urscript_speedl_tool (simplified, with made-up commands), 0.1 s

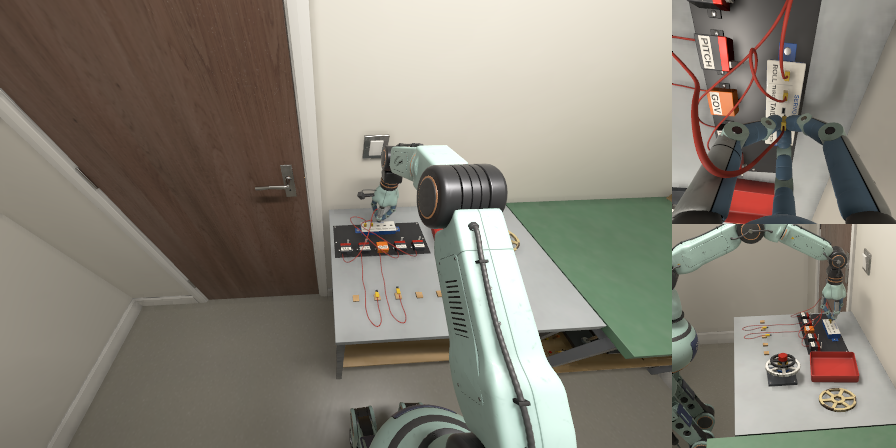R 169 613 597, -4 100 -1, 37 2 93, 3, tips 0 -10 147, 8 5 146, -7 4 146. Base. Camera 688, 0 74 68, 100 0 0

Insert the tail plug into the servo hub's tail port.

speedl(in_tool([0.000, 0.000, 0.000, 0.00, 0.00, 0.00]), a=5)
rq_move(255)
set_thumb([0.000, 0.000, 0.000])
set_index([0.000, 0.000, 0.000])
set_middle([0.000, 0.000, 0.000])
set_base([0.000, 0.000, 0.00])
